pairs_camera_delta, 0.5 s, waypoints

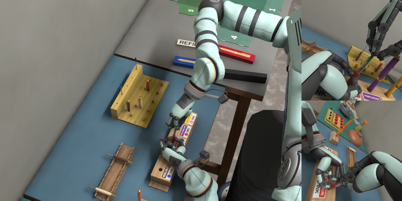R 82 77 1228, -8 64 76, -79 43 -45, 0, tips 13 33 104, 18 43 105, 4 48 106. L 73 118 1288, 13 -61 78, 99 10 -9, 0, tips 15 -30 90, 16 -48 92, 5 -38 54. Base. Camera 1999, 0 -62 -78

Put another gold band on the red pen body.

R: position x=+0 y=+3 z=+4 rotation rx=-0.3 ry=-0.4 rz=+0.2 thumb thumb_x=+0 thumb_y=+5 thumb_z=-2 index index_x=-1 index_y=-1 index_z=-1 middle middle_x=+0 middle_y=-3 middle_z=-1 | L: position x=+0 y=+0 z=+1 rotation rx=+0.4 ry=+0.0 rz=+0.1 grip=-1 thumb thumb_x=+0 thumb_y=-3 thumb_z=-1 index index_x=+1 index_y=+3 index_z=-2 middle middle_x=+0 middle_y=+0 middle_z=+0 | base forward=+0 left=+0 turn_left=+0.0
